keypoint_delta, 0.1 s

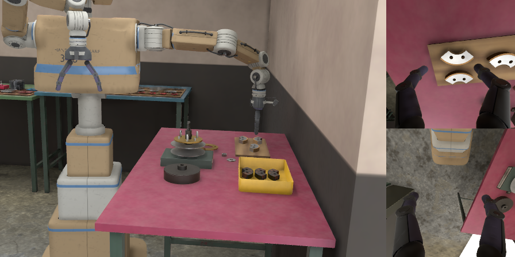R -406 233 1557, 0 100 0, 100 0 9, 126, tips 0 -74 146, 0 74 147. L 299 445 1886, 0 100 0, -15 0 -99, 95, tips 0 56 146, 0 -55 147. Base. Camera 513, 1 23 97, 100 -3 0

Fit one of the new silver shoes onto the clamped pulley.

R500500500500500500500500499 L503508492499500496502500505t500500500i500501500 B500500500
